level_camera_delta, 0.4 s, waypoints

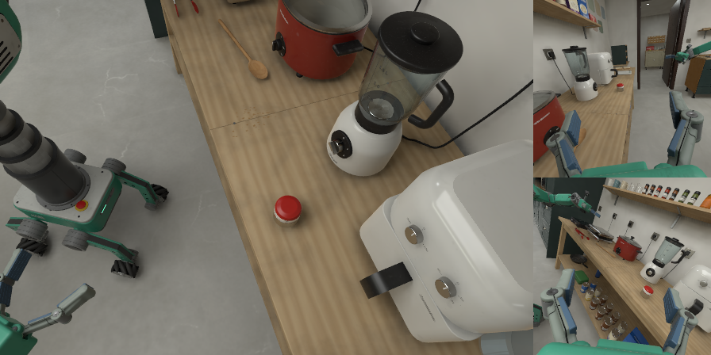R -271 505 107, 43 7 90, 88 -23 -41, 116. L -240 461 791, 51 7 -86, -85 -14 -52, 116. Base. Camera 740, 6 88 47, 100 -7 0

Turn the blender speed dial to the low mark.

B532497549
